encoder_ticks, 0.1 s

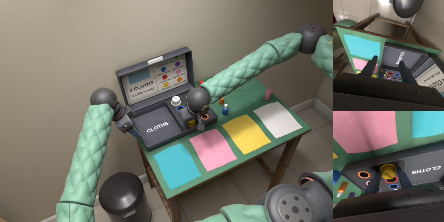R joints 100 -1 -98 102 77 -82 97, 620 304 54, 34 4 -94, -13 99 0, 46. L joints 103 91 -92 114 112 -90 -57, 579 553 155, 4 -34 -94, 99 12 0, 59. Torso joints 465. Camera -104 559 959, 66 -14 -73, -30 -95 -9
3181,2041,928,3212,2925,1118,3157,46,3225,3079,1007,3348,3317,1024,1395,59,465

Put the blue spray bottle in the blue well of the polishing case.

3189,2042,936,3212,2934,1113,3154,46,3225,3079,1007,3349,3317,1024,1395,59,465
